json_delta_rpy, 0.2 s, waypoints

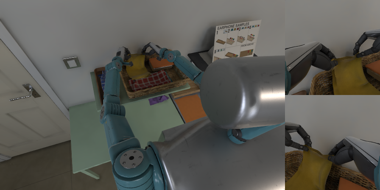R 720 -44 475, 41 57 -71, 87 0 50, 0, tips 15 44 123, 20 56 125, 4 53 124. L 719 61 476, 39 -62 -68, -87 0 -50, 0, tips 19 -43 122, 21 -56 124, 5 -47 124. Base. Camera -12 260 1095, 53 -24 -81, -33 -94 6

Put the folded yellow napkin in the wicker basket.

{"right": {"position": {"x": -8.3, "y": -0.1, "z": -11.1}, "rotation": {"roll": 0.1, "pitch": -0.1, "yaw": 0.0}, "thumb": {"thumb_x": 2.1, "thumb_y": 13.2, "thumb_z": -5.3}, "index": {"index_x": -0.5, "index_y": -11.9, "index_z": -4.9}, "middle": {"middle_x": 0.4, "middle_y": -4.4, "middle_z": -2.0}}, "left": {"position": {"x": -8.7, "y": -0.6, "z": -11.8}, "thumb": {"thumb_x": -0.1, "thumb_y": -18.5, "thumb_z": -8.9}, "index": {"index_x": -1.1, "index_y": 11.8, "index_z": -4.6}, "middle": {"middle_x": -0.1, "middle_y": 6.3, "middle_z": -3.6}}, "base": {"forward": -0.1, "left": 0.0, "turn_left": 0.0}}
